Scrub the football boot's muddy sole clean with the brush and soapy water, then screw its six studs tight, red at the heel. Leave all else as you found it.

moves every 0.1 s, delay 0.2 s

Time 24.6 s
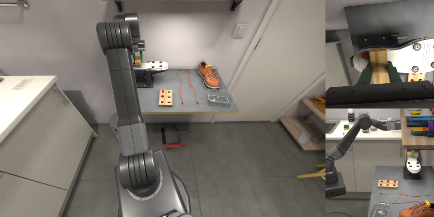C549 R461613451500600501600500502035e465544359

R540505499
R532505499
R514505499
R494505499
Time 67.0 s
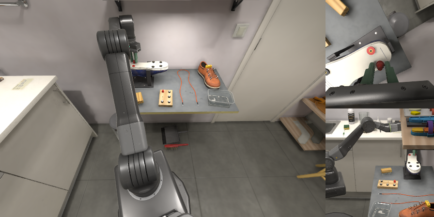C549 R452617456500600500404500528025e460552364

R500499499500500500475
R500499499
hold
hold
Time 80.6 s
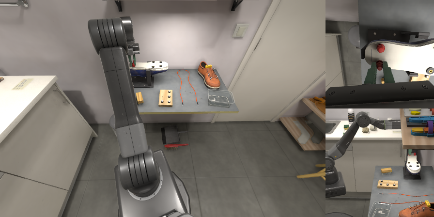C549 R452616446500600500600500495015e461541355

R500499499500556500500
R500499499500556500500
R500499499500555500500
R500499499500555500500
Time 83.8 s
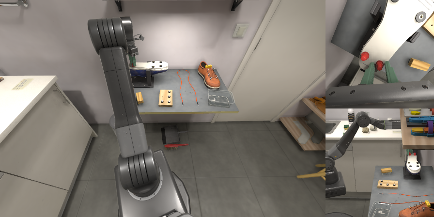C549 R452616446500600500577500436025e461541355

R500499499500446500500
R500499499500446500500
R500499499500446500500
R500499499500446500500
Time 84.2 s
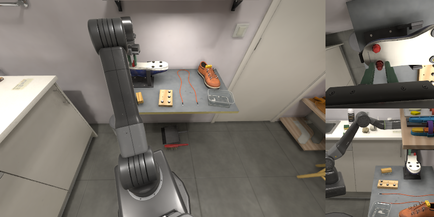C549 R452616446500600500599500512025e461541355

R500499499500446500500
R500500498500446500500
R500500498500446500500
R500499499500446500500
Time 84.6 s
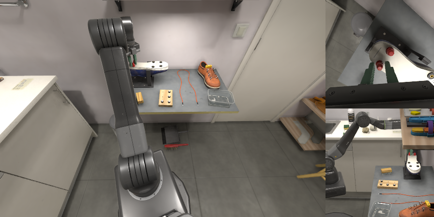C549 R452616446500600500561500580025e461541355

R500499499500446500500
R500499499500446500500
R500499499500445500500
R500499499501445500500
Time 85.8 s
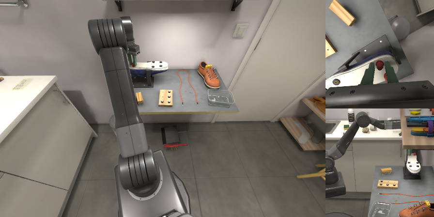C549 R452616446500600500409500541025e461541355

hold
hold
hold
R500500499500504500500
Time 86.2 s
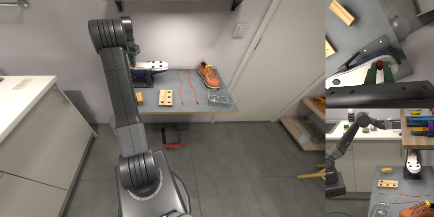C549 R452616446500600500409500541015e461541355

R500500499500523500500
R500500499500543500500
R500500499500552500500
R500500499500554500500
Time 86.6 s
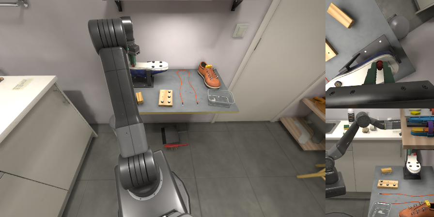C549 R452616446500600500420500561015e461542355

R500500499500554500500
R501500499500554500500
R501500499500554500500
R500500499500554500500
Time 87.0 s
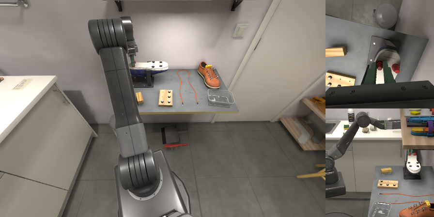C549 R452616446500600500488500599015e461541355

R500500498500554500500
R500500498500555500500
R500500498500555500500
R500500499500554500500
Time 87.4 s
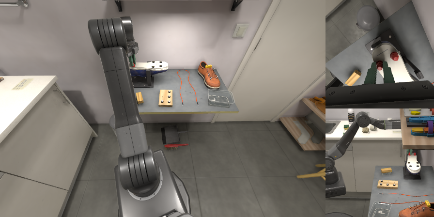C549 R452616446500600500563500578015e461541355

R500500499500554500500
R500500499500554500500
R500500499500554500500
R500500499500554500500
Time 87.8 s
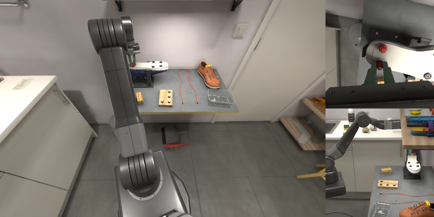C549 R452616446500600500600500508015e461541355

R500500499500554500500
R500500499500554500500
R500500499500555500500
R500500499500555500500
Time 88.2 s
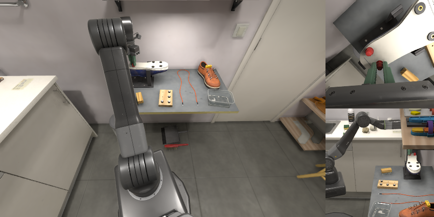C549 R452616446500600500575500434015e461541355

R500500499500554500500
R500500499500554500500
R500500499500554500500
R500500499500554500500
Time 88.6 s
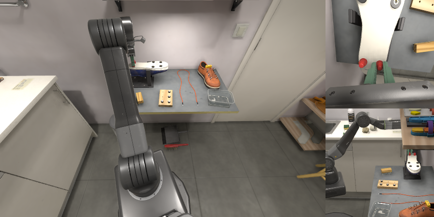C549 R452616446500600500504500400015e461541355

R500500499500554500500
R500500499500551500500
R500500499500532500500
R500500499500512500500
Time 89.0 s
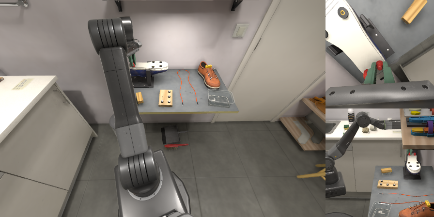C549 R452616446500600500431500427015e461542355

hold
hold
R500500499500499500510
hold
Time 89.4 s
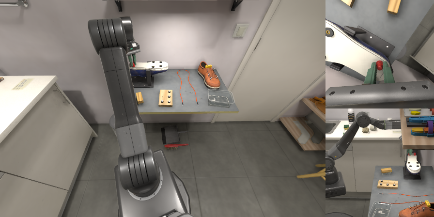C549 R452616446500600500418500442015e461542355

hold
hold
hold
hold
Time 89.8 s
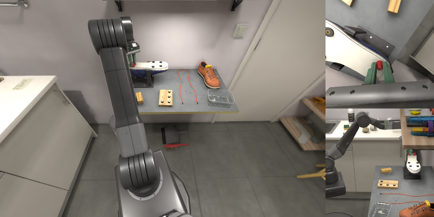C549 R452616446500600500419500442018e461542355

R500498499501496500500
R500498499500478500500
R500499499500458500500
R500500499500448500500
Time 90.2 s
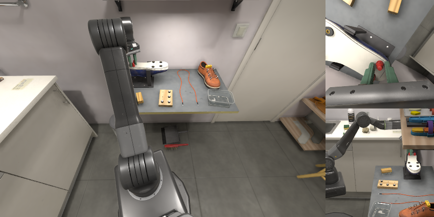C549 R452616446500600500422500437025e461541355

R501499498500446500500
R500499499500446500500
R500499499500446500500
R500499499500445500500
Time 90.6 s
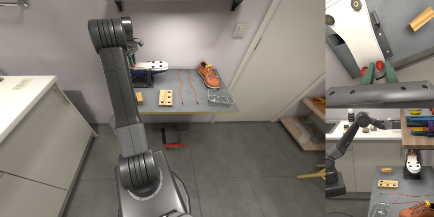C549 R452616446500600500487500401025e461541355

R500499499500445500500
R500499499500446500500
R500499499500446500500
R500499499500446500500
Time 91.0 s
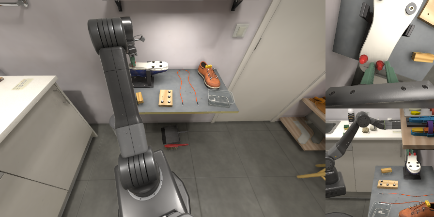C549 R452616446500600500563500422025e461541355

R500499499500446500500
R500499499500446500500
R500499499500446500500
R500499499500446500500
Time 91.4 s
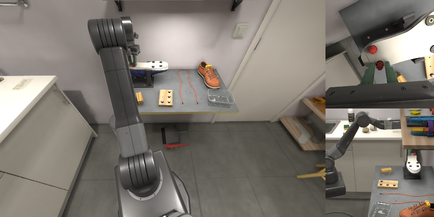C549 R452616446500600500600500491025e461541355

R500500498500446500500
R500500498500446500500
R500499499500446500500
R500499499500445500500
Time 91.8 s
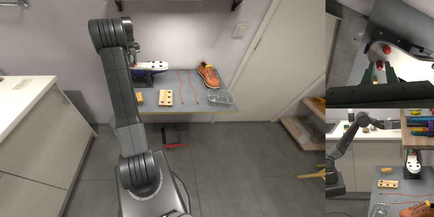C549 R452616446500600500575500566025e461541355

R501499499500445500500
R501499499500446500500
R500499499500446500500
R500499499501446500500
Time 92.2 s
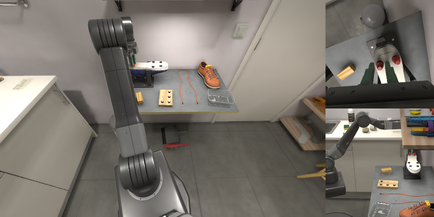C549 R452616446500600500504501600025e461541355

R500499499501446500500
R500499499500446500500
R500500499500449500500
R500500499500468500500
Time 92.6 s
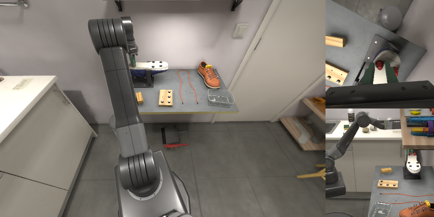C549 R452616446500600500431500573025e461541355

hold
R500499499500498500500
R500499499500500500475
hold
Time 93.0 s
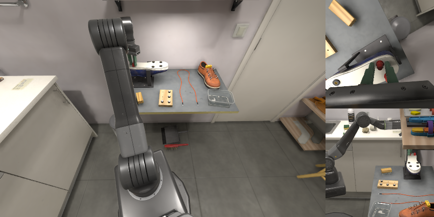C549 R452616446500600499409500541025e461542355

hold
hold
hold
hold
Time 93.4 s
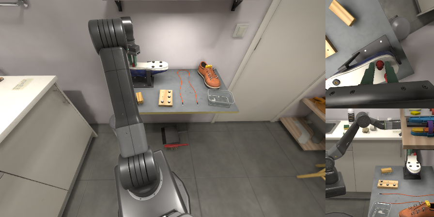C549 R452616446500600499409500541015e461542355

R500499499501504500500
R500499499501522500500
R500499499500542500500
R500499499500552500500
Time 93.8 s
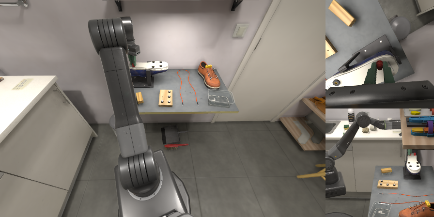C549 R452616446500600500412500547015e461541355

R500499499500554500500
R500499499500554500500
R500499499500554500500
R500499499500554500500
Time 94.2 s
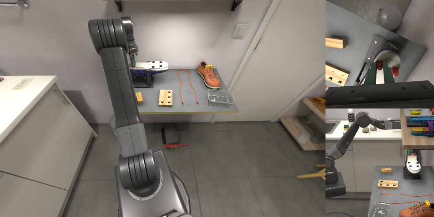C549 R452616446500600499468500595015e461542355

R500499499500554500500
R500499499500554500500
R500499499500554500500
R500499499500555500500
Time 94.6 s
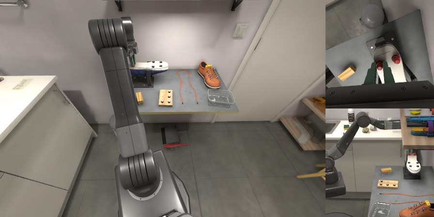C549 R452616446499600500546500589015e461541355

R500499499500555500500
R500499498500554500500
R500499498500554500500
R500499499500554500500
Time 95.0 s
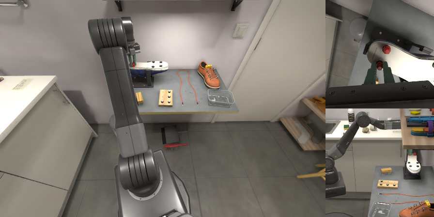C549 R452616446500600500596500528015e461541355

R500499499500554500500
R500499499500554500500
R500499499500554500500
R500499499500554500500
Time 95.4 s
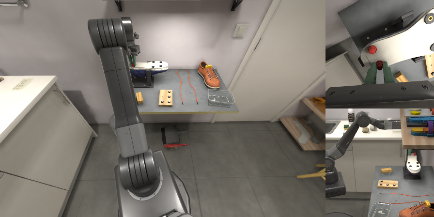C549 R452616446500600500587500450015e461541355

R500499499500554500500
R500499499500554500500
R500499498500555500500
R500499498500555500500
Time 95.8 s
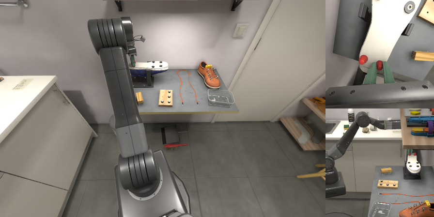C549 R452616446500600500525500403015e461541355

R500499499500554500500
R500499499500554500500
R500499499500550500500
R500499498500532500500
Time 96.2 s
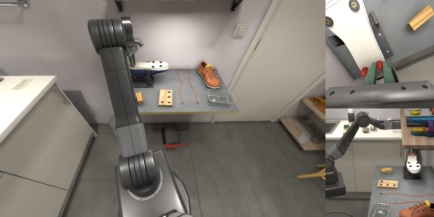C549 R452617446501600500447500415015e461542355

hold
R500499499
R500499499
R500499499500500500510
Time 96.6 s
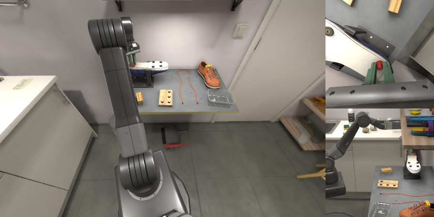C549 R452617446501600500419500441015e461542355

hold
hold
hold
hold
